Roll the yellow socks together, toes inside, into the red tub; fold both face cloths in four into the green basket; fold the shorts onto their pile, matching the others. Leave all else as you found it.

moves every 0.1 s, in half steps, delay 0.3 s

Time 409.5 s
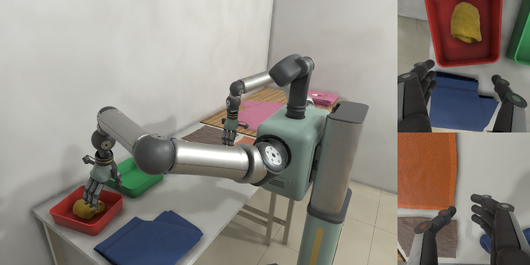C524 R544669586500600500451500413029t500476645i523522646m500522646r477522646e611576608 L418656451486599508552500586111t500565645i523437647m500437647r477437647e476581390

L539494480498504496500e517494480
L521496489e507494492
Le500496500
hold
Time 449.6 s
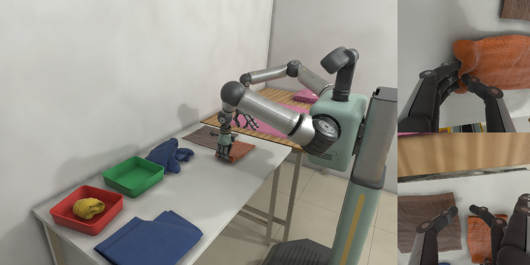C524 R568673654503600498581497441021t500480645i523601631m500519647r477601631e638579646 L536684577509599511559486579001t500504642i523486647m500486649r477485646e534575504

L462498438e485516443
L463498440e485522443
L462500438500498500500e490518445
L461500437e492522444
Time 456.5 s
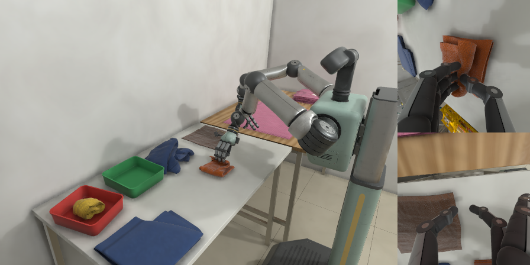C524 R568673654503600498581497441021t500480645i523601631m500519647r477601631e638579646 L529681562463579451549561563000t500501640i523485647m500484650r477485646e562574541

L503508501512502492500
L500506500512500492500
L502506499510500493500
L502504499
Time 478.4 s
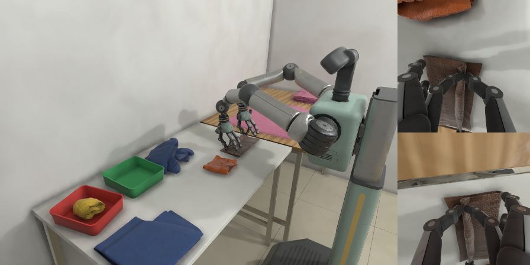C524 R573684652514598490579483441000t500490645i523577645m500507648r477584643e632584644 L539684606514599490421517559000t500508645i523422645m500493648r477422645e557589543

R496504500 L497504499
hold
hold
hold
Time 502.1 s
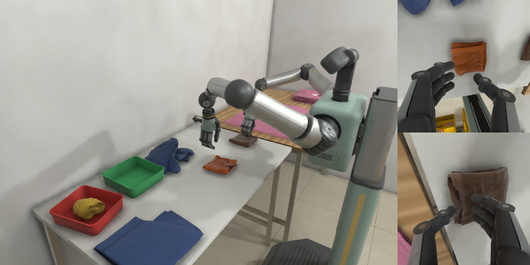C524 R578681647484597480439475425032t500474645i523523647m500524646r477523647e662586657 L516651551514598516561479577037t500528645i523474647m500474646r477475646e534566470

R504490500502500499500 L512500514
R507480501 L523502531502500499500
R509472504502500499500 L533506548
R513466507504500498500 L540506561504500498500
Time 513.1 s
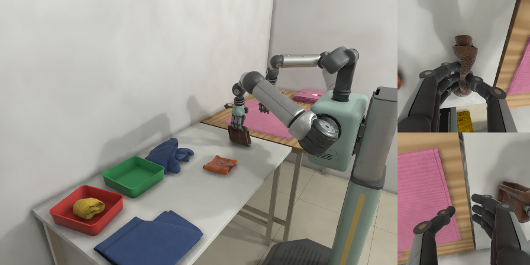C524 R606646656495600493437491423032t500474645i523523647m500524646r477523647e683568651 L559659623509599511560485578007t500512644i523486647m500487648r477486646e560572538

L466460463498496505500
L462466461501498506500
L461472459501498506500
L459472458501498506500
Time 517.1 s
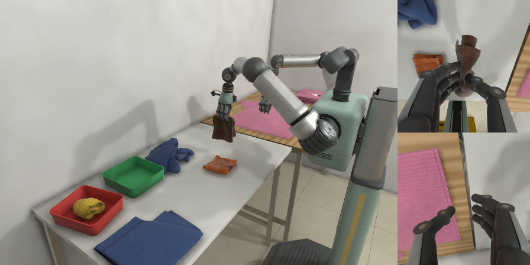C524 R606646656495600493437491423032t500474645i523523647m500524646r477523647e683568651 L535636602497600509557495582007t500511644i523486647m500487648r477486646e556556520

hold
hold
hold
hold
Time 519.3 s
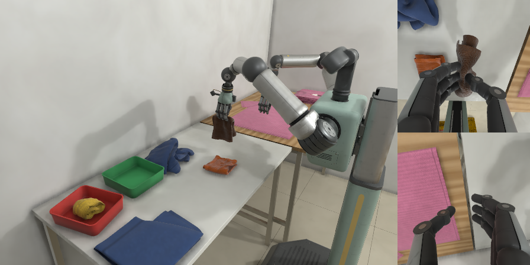C524 R604647655494600493437491423032t500474645i523523647m500524646r477523647e679568649 L533636600496600508557495582007t500511644i523486647m500487648r477486646e552556518

L508496498501500502500 B526553500
B525549500
B522543501
B517533501
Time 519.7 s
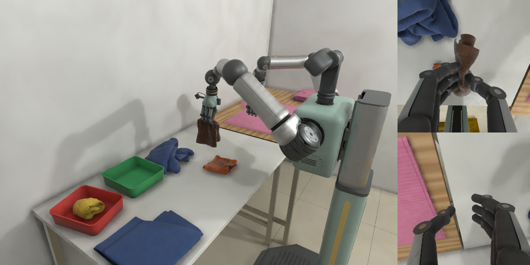C524 R582646643495600493437491423032t500474645i523523647m500524646r477523647e659568638 L511637588497600509557495582007t500511644i523486647m500487648r477486646e532556507

L505498502 B512523500
B505511499
hold
hold
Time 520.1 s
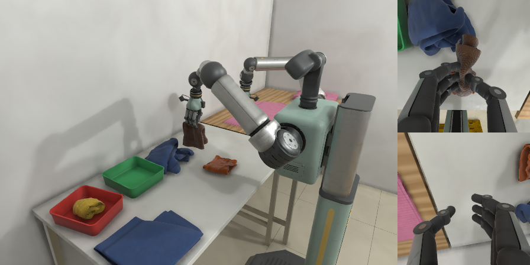C524 R563646632495600493437492423032t500474645i523523647m500524646r477523647e640568628 L492637578496600509556494582007t500511644i523486647m500487648r477486646e513556496

hold
hold
hold
hold
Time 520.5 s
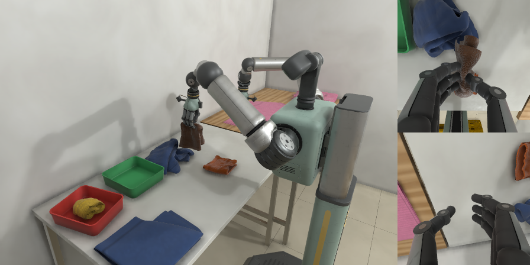C524 R562646631495600493437491423032t500474645i523523647m500524646r477523647e638568626 L491636577496600509557495582007t500511644i523486647m500487648r477486646e511556495

hold
hold
hold
hold
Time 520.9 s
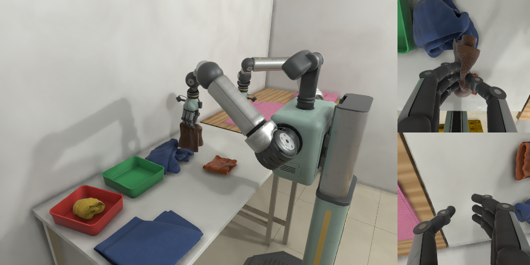C524 R561646631495600493437491423032t500474645i523523647m500524646r477523647e638568626 L490636577496600509556495582007t500511644i523486647m500487648r477486646e511556495

hold
hold
hold
hold
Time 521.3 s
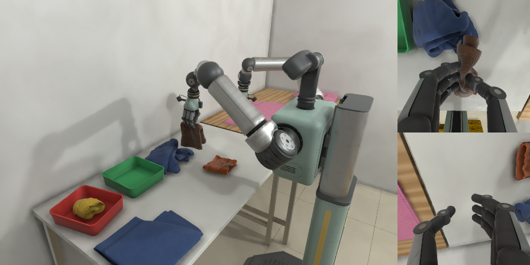C524 R561646631495600493437491423032t500474645i523523647m500524646r477523647e638568626 L490636577496600509557495582007t500511644i523486647m500487648r477486646e511556495

hold
hold
hold
hold
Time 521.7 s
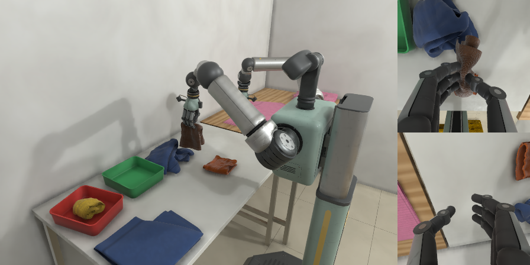C524 R561646631495600493437491423032t500474645i523523647m500524646r477523647e638568626 L490636577496600509557495582007t500511644i523486647m500487648r477486646e511556495

hold
hold
hold
hold
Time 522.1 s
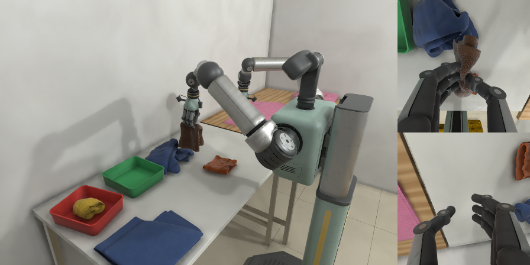C524 R561646631495600493437491423032t500474645i523523647m500524646r477523647e638568626 L490636577496600509557495582007t500511644i523486647m500487648r477486646e511556495

hold
hold
hold
hold
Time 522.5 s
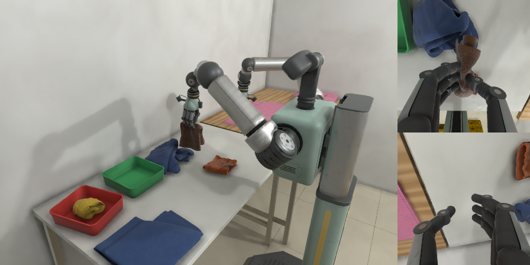C524 R561646631495600493437491423032t500474645i523523647m500524646r477523647e638568626 L490636577496600509557495582007t500511644i523486647m500487648r477486646e511556495

hold
hold
hold
hold
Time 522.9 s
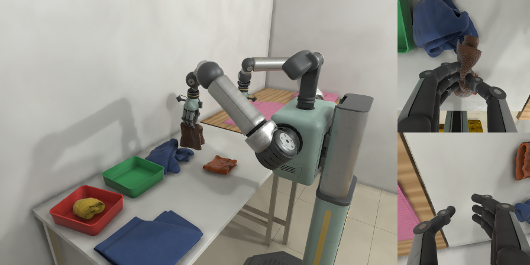C524 R561646631495600493437491423032t500474645i523523647m500524646r477523647e638568626 L490636577496600509557495582007t500511644i523486647m500487648r477486646e511556495

hold
hold
hold
hold
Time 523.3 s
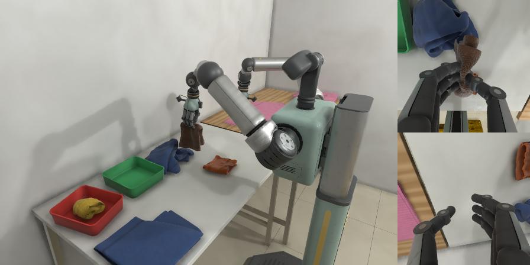C524 R561646631495600493437491423032t500474645i523523647m500524646r477523647e638568626 L490636577496600509557495582007t500511644i523486647m500487648r477486646e511556495

hold
hold
hold
hold
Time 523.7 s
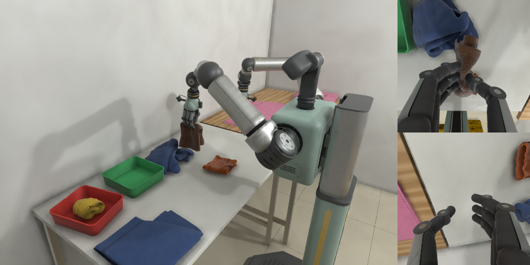C524 R561646631495600493437491423032t500474645i523523647m500524646r477523647e638568626 L490636577496600509557495582007t500511644i523486647m500487648r477486646e511556495

hold
hold
hold
hold
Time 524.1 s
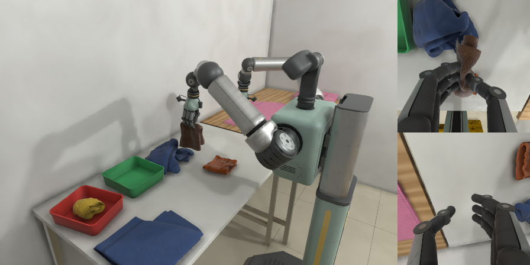C524 R561646631495600493437491423032t500474645i523523647m500524646r477523647e638568626 L490636577496600509557495582007t500511644i523486647m500487648r477486646e511556495

hold
hold
hold
hold
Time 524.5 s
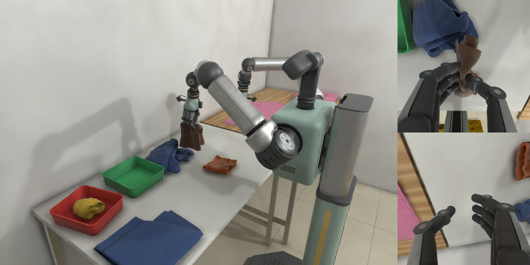C524 R561646631495600493437491423032t500474645i523523647m500524646r477523647e638568626 L490636577496600509557495582007t500511644i523486647m500487648r477486646e511556495

hold
hold
hold
hold
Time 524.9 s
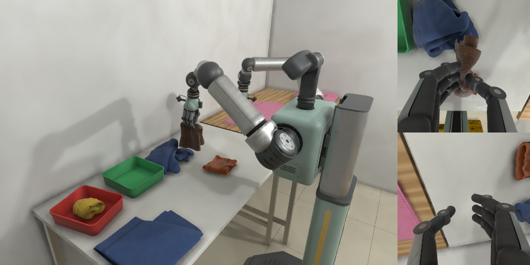C524 R561646631495600493437491423032t500474645i523523647m500524646r477523647e638568626 L490636577496600509557495582007t500511644i523486647m500487648r477486646e511556495

hold
hold
hold
hold
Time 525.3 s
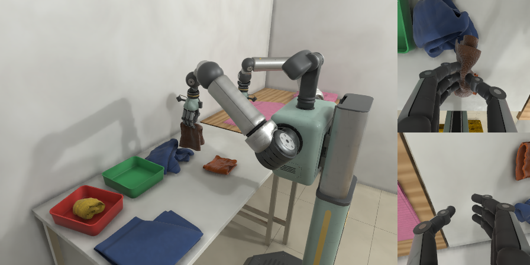C524 R561646631495600493437491423032t500474645i523523647m500524646r477523647e638568626 L490636577496600509557495582007t500511644i523486647m500487648r477486646e511556495

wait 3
L487498491
L470498484503500501500
L455498478
L446500473504500500500
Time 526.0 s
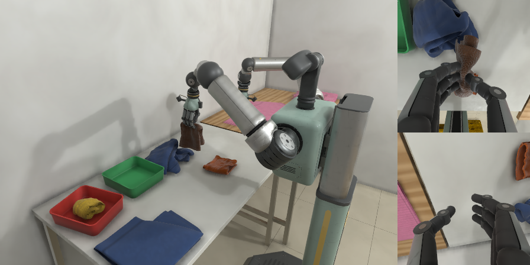C524 R561646631495600493437491423032t500474645i523523647m500524646r477523647e638568626 L490636577496600509557495582007t500511644i523486647m500487648r477486646e511556495

L442500473505500502500
L442498473504500503500
L442498473504500503500
L442498473505498502500
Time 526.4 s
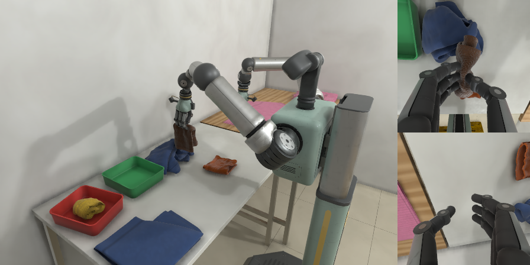C524 R561646631495600493437491423032t500474645i523523647m500524646r477523647e638568626 L478637572495599512557493582007t500511644i523486647m500487648r477486646e506557490

L442498473
L439498473504500503500
L447498475504500503500
L455498478505500502500e479520495
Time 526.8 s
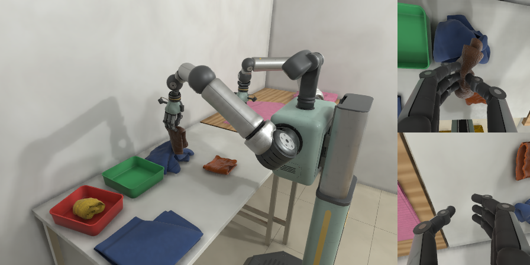C524 R561646631495600493437491423032t500474645i523523647m500524646r477523647e638568626 L464636567494599514556491582007t500511644i523486647m500487648r477486646e503558486

L464498482e483522497
L475500486
L487498491
hold
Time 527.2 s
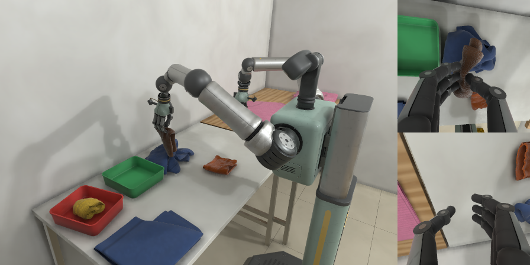C524 R561646631495600493437491423032t500474645i523523647m500524646r477523647e638568626 L454637563493598517556490582007t500511644i523486647m500487648r477486646e500560484

hold
hold
hold
hold
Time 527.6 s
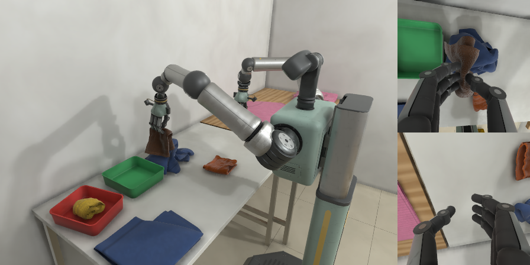C524 R561646631495600493437491423032t500474645i523523647m500524646r477523647e638568626 L452637562493598517557490582007t500511644i523486647m500487648r477486646e499562484

hold
hold
hold
hold
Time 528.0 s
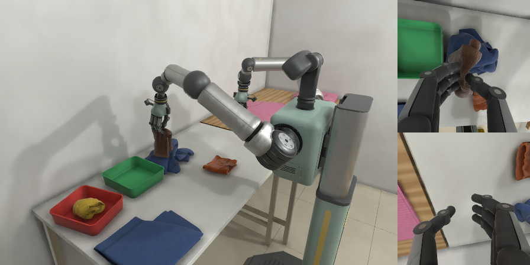C524 R561646631495600493437491423032t500474645i523523647m500524646r477523647e638568626 L452637562493598517556490582007t500511644i523486647m500487648r477486646e499562484

hold
hold
hold
L492500488502500499500
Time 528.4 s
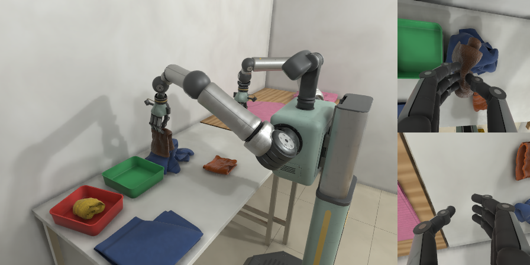C524 R561646631495600493437491423032t500474645i523523647m500524646r477523647e638568626 L452637562493598517556490582007t500511644i523486647m500487648r477486646e499561484

L482500478504500498500
L472502467505500497500
L468502463507500496500
L463502458506500495500
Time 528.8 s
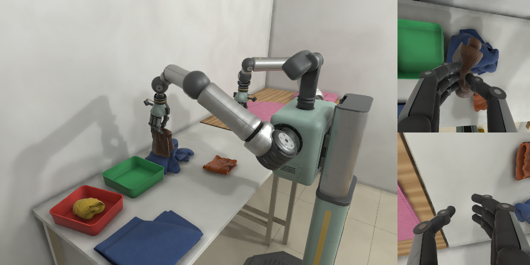C524 R561647631495600493437491423032t500474645i523523647m500524646r477523647e638568626 L450637560493598518556489582007t500511644i523486647m500487648r477486646e498562482

L463502458506500495500e478522480
L465502462505500497500e478524482
L465502462505500497500e483518484
L464502460507500496500e486514485
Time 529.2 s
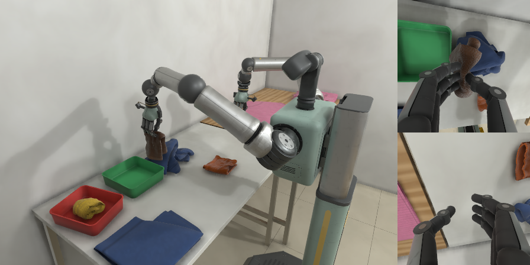C524 R561646631495600493437491423032t500474645i523523647m500524646r477523647e638568626 L442637552497597523556483581007t500511644i523486647m500487648r477486646e494564475

L464506460506500495500e490514485
L469512464506500495500e487518488
L473520469508500494500
L481530476509500491500
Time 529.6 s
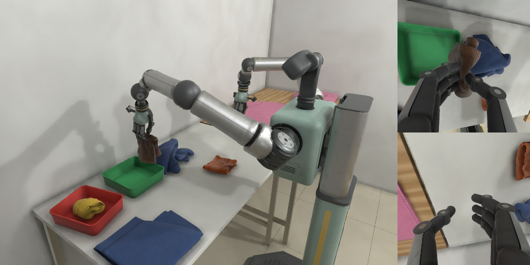C524 R561646631495600493437491423032t500474645i523523647m500524646r477523647e638568626 L434639543500596527555478580007t500511644i523486647m500487648r477486646e490567470

L489534483508502489500
L495528489507502492500
L498520492505500493500
L502508495
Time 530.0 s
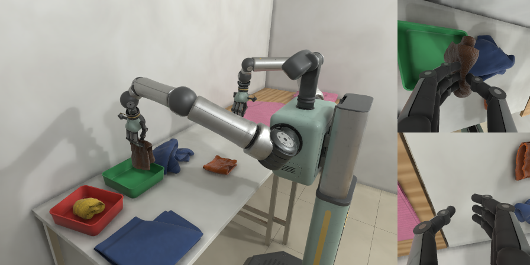C524 R561646631495600493437491423032t500474645i523523647m500524646r477523647e638568626 L429645539506594532554470578007t500511644i523486647m500487648r477486646e487573466

L503502496502500499500
hold
hold
L502498499
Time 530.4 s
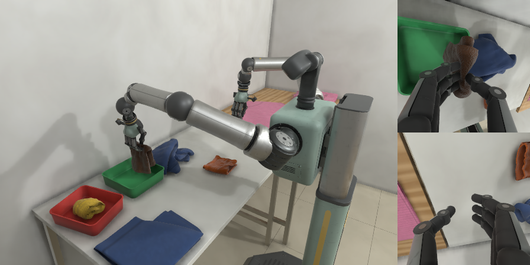C524 R561646631495600493437491423032t500474645i523523647m500524646r477523647e638568626 L429648538509593535553466578007t500511644i523486647m500487648r477486646e486575465

hold
hold
hold
hold
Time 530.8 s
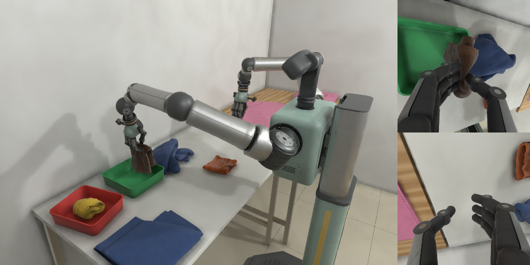C524 R561646631495600493437491423032t500474645i523523647m500524646r477523647e638568626 L429648538509593535553466577007t500511644i523486647m500487648r477486646e486575465

hold
hold
hold
hold
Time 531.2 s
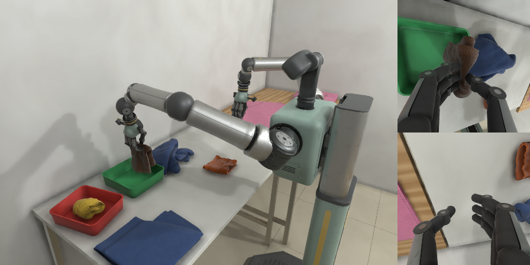C524 R561646631495600493437491423032t500474645i523523647m500524646r477523647e638568626 L429648538509593535553466577007t500511644i523486647m500487648r477486646e486575465

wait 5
L499506494502500499500
L495514491503500496500
L494524488505502493500
L491528487505502493500
L489532483505500493500
L488528481505500493500
L490530480
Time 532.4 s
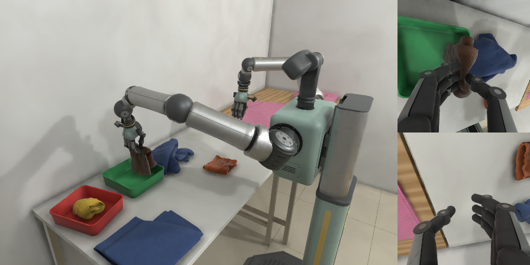C524 R561646631495600493437491423032t500474645i523523647m500524646r477523647e638568626 L427652536513592537553462576007t500511644i523486647m500487648r477486646e484579465

L489528483502502499500
L490528480
L489524479499500498500
L489526479
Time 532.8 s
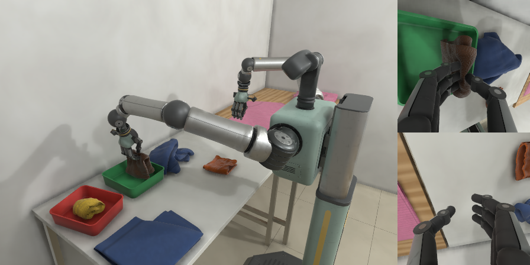C524 R561646631495600493437491423032t500474645i523523647m500524646r477523647e638568626 L425658533517590539551458575006t500511644i523486647m500487648r477486646e483583465

L489526483
L490526480498500501500
L491522482495500503500
L493518486491500505500
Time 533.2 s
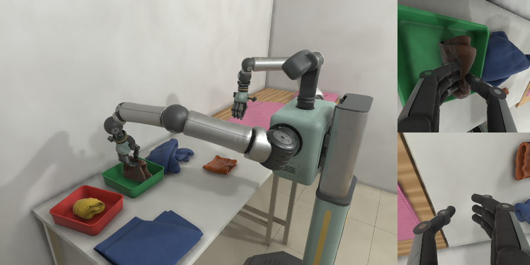C524 R561646631495600493437491423032t500474645i523523647m500524646r477523647e638568626 L422665529518590539551458575006t500511644i523486647m500487648r477486646e481587466

L494518488489500505500
L495516489490500507500
L495516487490500507500
L496514488491500505500
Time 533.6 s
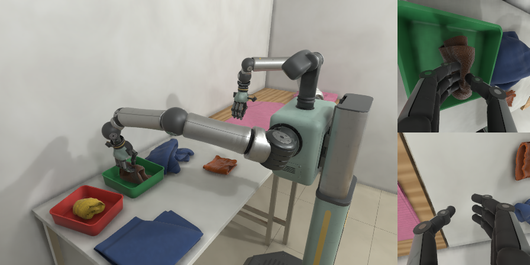C524 R561646631495600493437491423032t500474645i523523647m500524646r477523647e638568626 L419670526516592535552462576006t500511644i523486647m500487648r477486646e481589467

L497514490491500505500
L498510492493500504500
L501506493495500503500
L502502495
